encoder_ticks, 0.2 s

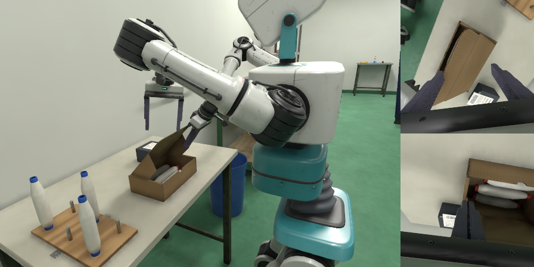R joints 120 22 -128 125 -118 61 110, 476 -97 134, 56 0 -83, -1 100 -1, 2. L joints 121 16 -107 90 -70 80 14, 489 41 255, 17 0 -99, 80 58 14, 103. Torso joints 359. Base. Camera -34 701 515, 46 -83 -33, -88 -47 -4
3413,2299,594,3465,707,2745,3304,2,3420,2235,834,3069,1256,2962,2206,103,359,0,0,2048

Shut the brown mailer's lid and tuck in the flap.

3412,2301,593,3465,704,2744,3305,0,3417,2236,832,3072,1249,2954,2207,102,359,0,0,2048
